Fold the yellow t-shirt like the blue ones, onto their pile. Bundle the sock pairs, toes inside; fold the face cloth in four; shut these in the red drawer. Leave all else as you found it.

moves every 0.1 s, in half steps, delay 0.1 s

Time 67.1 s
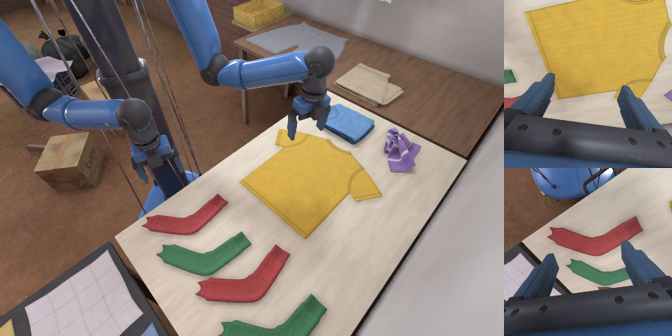C552 R432658369500600500592500540094e358611397 L542645400500600500592500540094e473608432

B493534517
B492538519
B491541521
B490543522
B490545523
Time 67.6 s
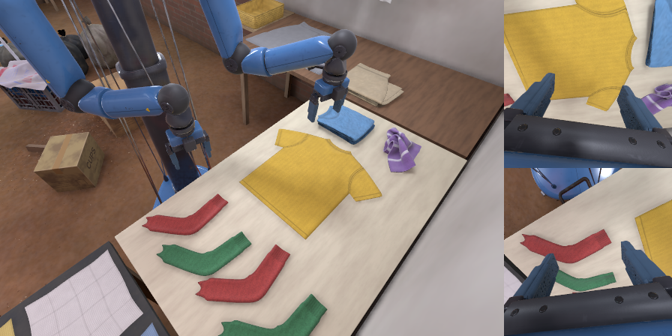C552 R453658384500600500589500546094e378611407 L561645422500600500589500546094e489608449

B490547523
B490548524
B490548524
B490548524
B489548524
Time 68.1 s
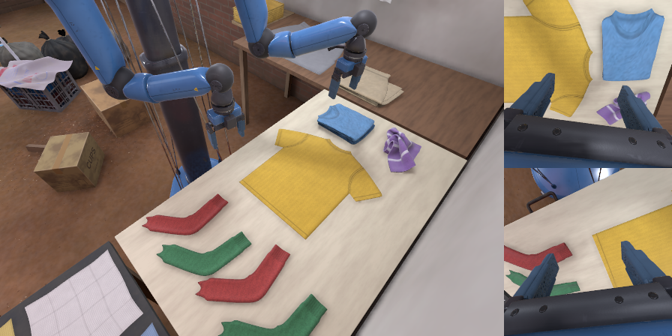C552 R482658408500600500584500555094e407611425 L586645457500600500584500555094e514608480

B489547524
B490546523
B491545522
B491542521
B492539520
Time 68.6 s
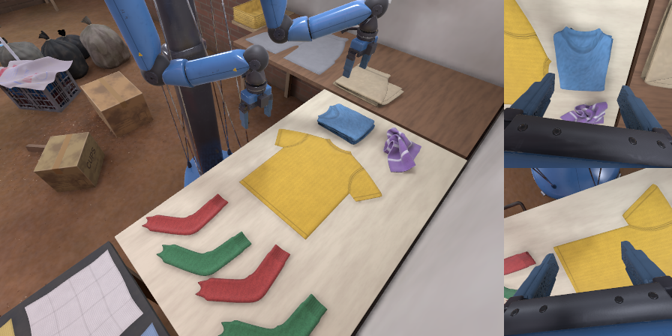C552 R504658431500600500579500561094e425611439 L603645487500600500579500561094e527608501

B493536518
B493533517
B494529515
B495525513
B496522511
